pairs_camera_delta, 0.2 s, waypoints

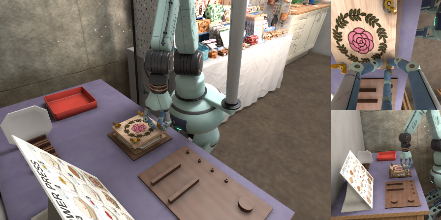R -25 58 817, -2 84 55, 98 -9 17, 20, tips 0 -18 146, 16 4 146, -15 14 147. Base. Camera 560, 1 -84 -54

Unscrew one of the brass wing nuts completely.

position x=+2 y=-1 z=-3 rotation rx=+0.2 ry=-14.7 rz=-9.5 grip=-1 thumb thumb_x=+0 thumb_y=+1 thumb_z=+0 index index_x=+0 index_y=+2 index_z=+1 middle middle_x=+1 middle_y=-2 middle_z=+0 | base forward=-1 left=+0 turn_left=+0.0
